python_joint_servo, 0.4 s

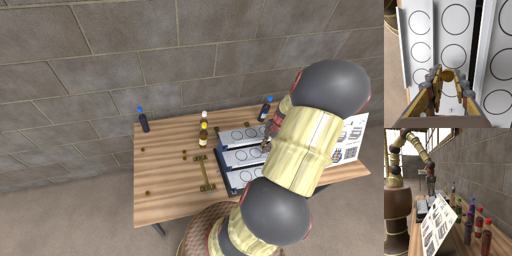R joints 60 5 37 99 1 40 -137, 283 -429 954, 1 1 -100, 97 -24 0, 22. Torso joints 233. Base. Camera 41 148 1720, 55 -31 -77, -50 -87 0
arm.servo_j([1.045, 0.092, 0.640, 1.721, 0.016, 0.690, -2.388])
arm.gripper.move(0.022)
torso.move(0.233)
base.move(0.000, 0.000, 0.000)

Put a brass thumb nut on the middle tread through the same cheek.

arm.servo_j([1.165, 0.277, 0.586, 1.518, -0.001, 0.762, -2.836])
arm.gripper.move(0.012)
